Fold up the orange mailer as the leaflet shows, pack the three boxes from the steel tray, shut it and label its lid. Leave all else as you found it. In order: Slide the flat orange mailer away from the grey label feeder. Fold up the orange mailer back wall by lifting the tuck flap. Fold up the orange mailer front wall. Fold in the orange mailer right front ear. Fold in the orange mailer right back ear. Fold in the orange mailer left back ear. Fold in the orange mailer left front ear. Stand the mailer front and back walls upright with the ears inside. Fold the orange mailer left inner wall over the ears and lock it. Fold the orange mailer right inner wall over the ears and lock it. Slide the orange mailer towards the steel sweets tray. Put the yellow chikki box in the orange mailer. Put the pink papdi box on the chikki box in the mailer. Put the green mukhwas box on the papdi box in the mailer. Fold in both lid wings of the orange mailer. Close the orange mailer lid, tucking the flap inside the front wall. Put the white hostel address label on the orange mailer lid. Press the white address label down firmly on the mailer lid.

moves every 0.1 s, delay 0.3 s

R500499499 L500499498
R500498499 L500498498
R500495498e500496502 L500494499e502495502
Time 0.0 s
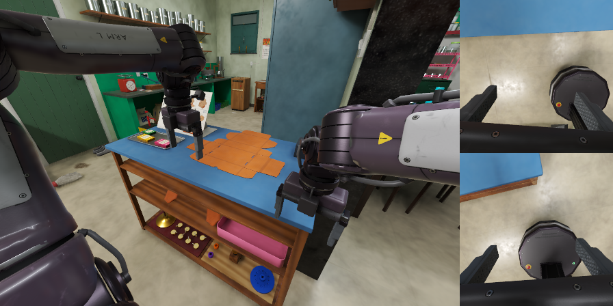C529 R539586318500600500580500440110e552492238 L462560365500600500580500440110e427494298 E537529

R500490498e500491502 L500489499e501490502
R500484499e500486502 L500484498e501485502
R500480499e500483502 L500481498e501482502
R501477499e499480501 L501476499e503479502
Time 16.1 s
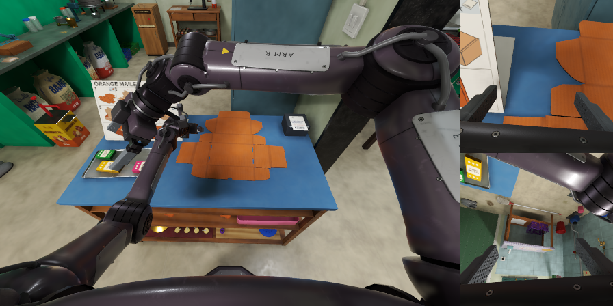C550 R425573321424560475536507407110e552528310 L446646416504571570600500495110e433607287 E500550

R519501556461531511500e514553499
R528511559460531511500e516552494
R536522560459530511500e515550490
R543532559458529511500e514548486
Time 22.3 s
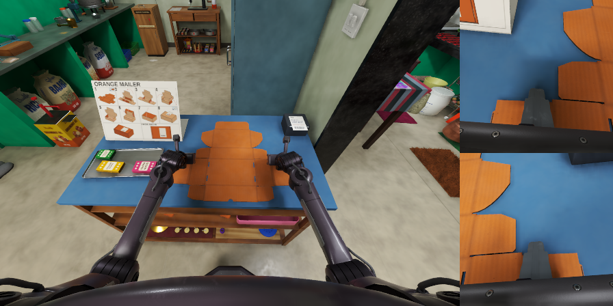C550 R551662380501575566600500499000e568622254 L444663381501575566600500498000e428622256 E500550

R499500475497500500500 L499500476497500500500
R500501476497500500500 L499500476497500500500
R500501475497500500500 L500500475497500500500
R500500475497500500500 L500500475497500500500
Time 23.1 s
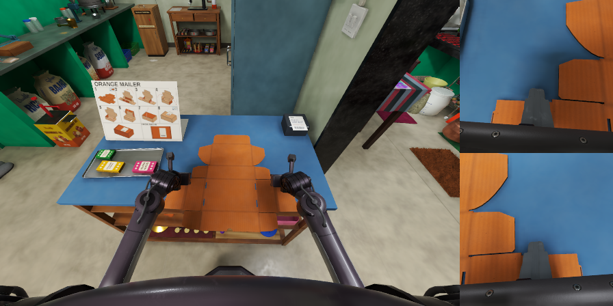C550 R551663352501581558600500499000e570623232 L443663354501581558600500498000e426624233 E500550

hold
hold
hold
hold
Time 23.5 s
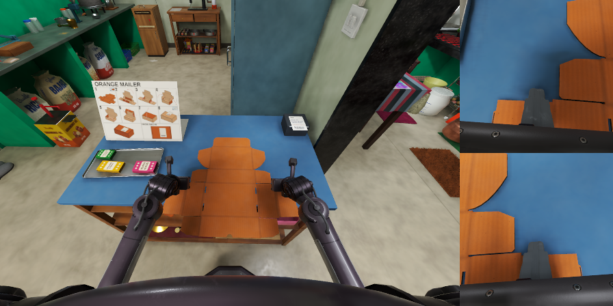C550 R551663349501582557600500499000e571623229 L443663350501582558600500498000e425623230 E500550

hold
L500500500
hold
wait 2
R500497499 L500497499
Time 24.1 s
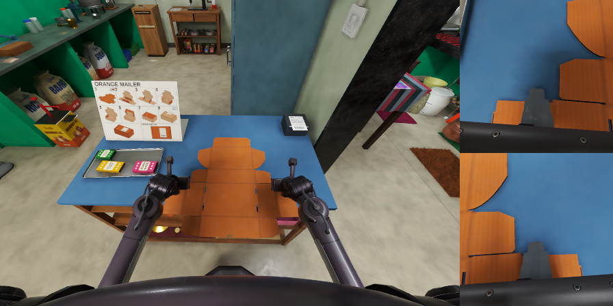C550 R551663349501582557600500499000e571623229 L443663351501582558600500498000e425623230 E500550

R500492499e502493502 L500492499e501493502
R500485499e503484502 L500486499e501485502
R500479499e501480502 L499479499e501480502
R500475499e498480502 L500474499e502480502
R500474499e498480502 L500474499e502480502
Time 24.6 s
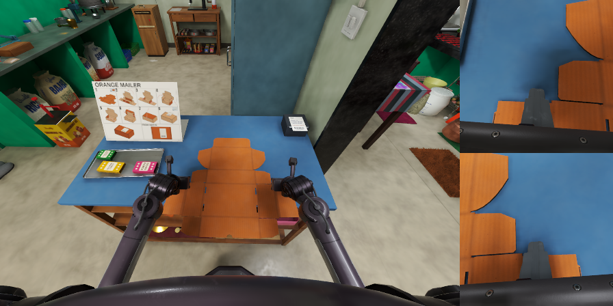C550 R551663349501582557600500498000e571624229 L443663351501582558600500498000e425624230 E500550

R500477500e499480502 L500478499e501480502
R500480500e499480502 L499481499e500480502
R500480499e499480501 L500480499e500480502
R500479499e500480501 L500479499e500480502
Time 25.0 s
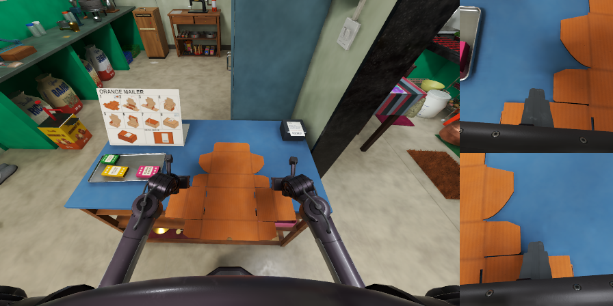C550 R551661349501582557600500499000e571624229 L443661351501582558600500498000e426625230 E500550

R500480499e500480501 L500479499e500480502
R500480499e500480502 L500480499e501480502
R500482499e500480501 L500482499e500480502
R500486499e501480501 L500487499e499480502
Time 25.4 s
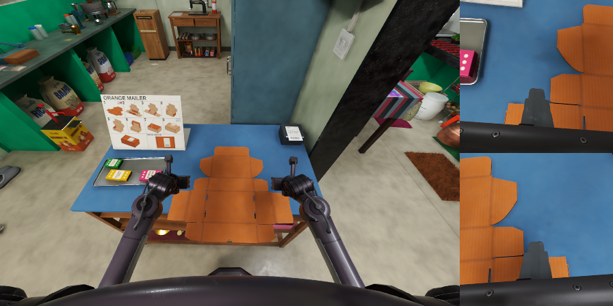C550 R551661349501582557600500499000e571624229 L443661351501582558600500498000e425625230 E500550

L499493499e499489502
L500498499e500498502
Le501501502
hold
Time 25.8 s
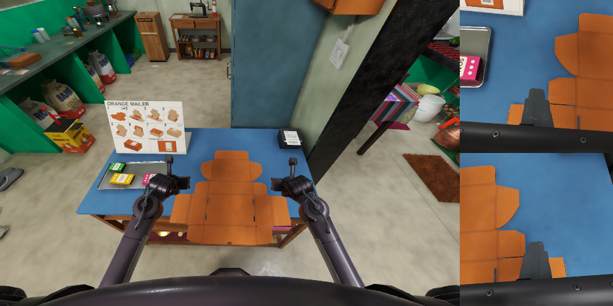C550 R551663349501582557600500499000e571623229 L443663351501582558600500498000e425624230 E500550

hold
R481507489501493500540 L497491514504503496500
R461515479503487501540 L494483529509506493500e523506516
R455518476504485501540 L495481533510507492500e520504524
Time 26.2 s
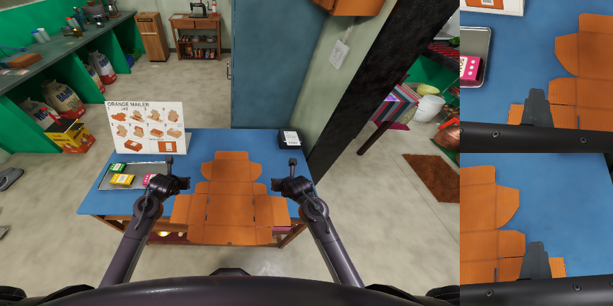C550 R551663349501582557600500499000e571623229 L443663351501582558600500498000e425623230 E500550

R455518476503484501540 L498482533509507492500
R454519476503484501540 L504483535507507491500
R454519475503484501540 L509485536506508491500
R455518475504484501540 L513485536505509491500
